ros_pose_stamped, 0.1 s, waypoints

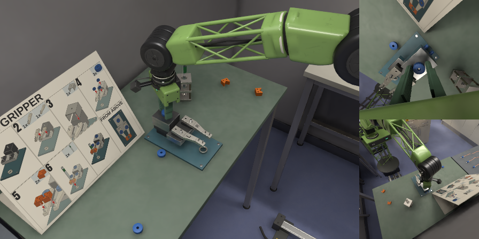R 1132 10 92, 0 0 -100, 74 -68 0, 29. Base. Camera 821 670 844, 26 -63 -73, -93 -36 -1
pose: {position: {x: 1.1321, y: 0.0101, z: 0.0916}, orientation: {x: 0.916, y: 0.401, z: -0.001, w: 0.001}}
gripper: {position: 0.0295}
base: {forward: 0.0000, left: 0.0000, turn_left: 0.000}

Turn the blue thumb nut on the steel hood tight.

pose: {position: {x: 1.1319, y: 0.0102, z: 0.0911}, orientation: {x: 0.916, y: 0.401, z: 0.000, w: 0.001}}
gripper: {position: 0.0365}
base: {forward: 0.0002, left: 0.0001, turn_left: 0.000}
